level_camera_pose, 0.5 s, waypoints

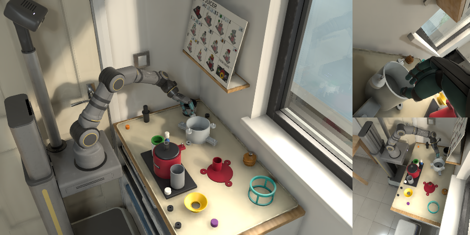R 57 1043 1355, 23 96 -16, 80 -28 -53, 18, tips 13 24 105, 18 55 105, 4 54 105. Base. Camera 1177, 0 62 78, 100 0 0
R514761589523596484580472447018t500500500i500500500m500500500 B500500500

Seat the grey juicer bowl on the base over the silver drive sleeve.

R515774589524596484579471447018i500500501m500501500
